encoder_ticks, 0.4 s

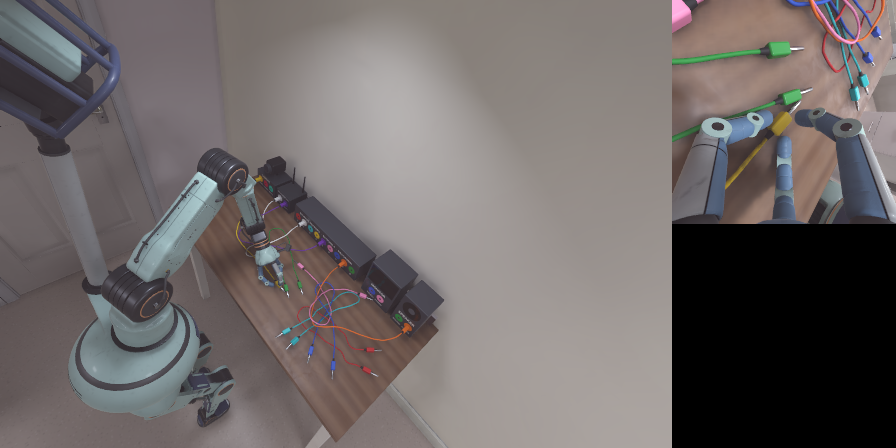R joints -16 41 116 120 -51 44, 385 -44 821, -2 -68 -73, -89 -33 33, 29, tips 0 -23 146, 20 11 146, -19 11 147. Torso joints 269. Base. Camera -31 -554 1889, 56 41 -72, 72 -67 18
1860,2520,3362,3408,1464,2546,29,0,-23,146,20,11,146,-19,11,147,269,0,0,2048

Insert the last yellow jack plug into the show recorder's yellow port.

1860,2525,3361,3404,1467,2550,12,0,-12,146,10,6,146,-9,5,147,269,0,0,2048
